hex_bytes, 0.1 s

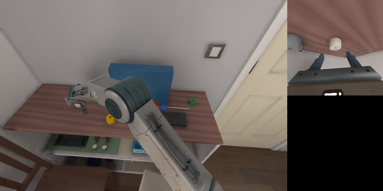R -391 576 535, -45 71 55, -77 1 -64, 74. Base. Head 17 46. Camera 1493, 0 72 70, 100 0 0

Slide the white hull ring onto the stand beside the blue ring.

7FE80280880080080053E800800800800800
